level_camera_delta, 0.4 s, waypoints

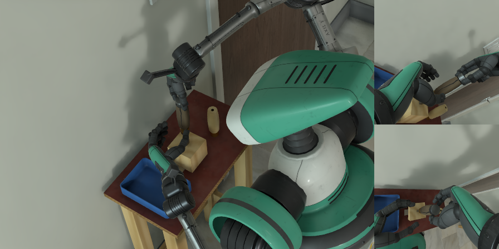R -126 1237 1071, 5 98 -17, -34 18 93, 34, tips 15 22 125, 24 71 125, 6 72 126, -10 40 66, -21 39 60. L -149 1304 1024, 42 0 91, 91 1 -42, 48, tips 15 -15 124, 21 -78 126, 4 -79 125, -12 -79 122, -27 -81 109. Base. Camera 1493, -7 78 62, 100 9 0

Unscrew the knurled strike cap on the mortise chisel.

R501500500501602499501t500500500i500500500m500500500r500500499l500500500 L500500500500500500501t500500500i500500500m500499500r500500500l500500500
